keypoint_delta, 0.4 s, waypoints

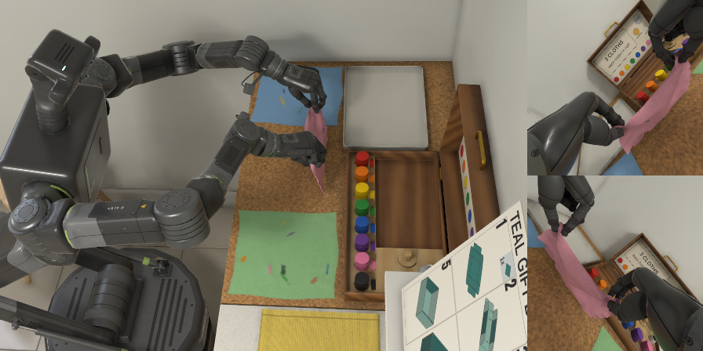R 16 1309 1122, 38 92 -4, 89 -35 30, 0, tips 16 41 123, 24 56 125, 6 55 125, -10 43 56, -22 41 51. L 32 1302 1312, 37 93 -3, -86 36 37, 0, tips 15 -36 126, 25 -49 125, 8 -51 127, -10 -43 56, -22 -42 51. Base. Camera 1433, -6 77 64, 100 8 0

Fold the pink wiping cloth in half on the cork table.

R464519503503499498510495501t500506497i499496499m500497499r500500500l500500500 L464521504507497500507496500t501485495i497507498m498508496r500500500l500500500 B500500500
